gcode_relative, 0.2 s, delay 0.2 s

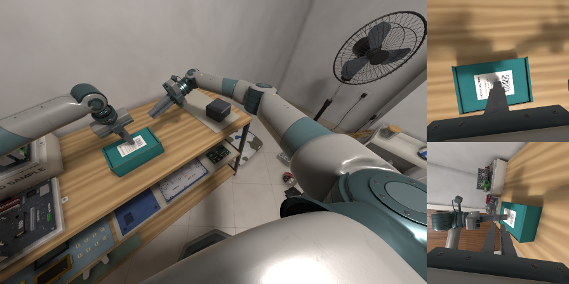R 703 17 187, -27 90 -34, 10 -33 -94, 12. L 664 147 101, 16 -5 -99, 30 -95 10, 0. Base. Head -24 50. Camera 128 -30 607, 58 -26 -77, -40 -92 0

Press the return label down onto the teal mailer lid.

T1 G91 G1 X0.2 Y-0.6 Z-0.2
T2 G91 G1 X0.9 Y-0.9 Z-8.1
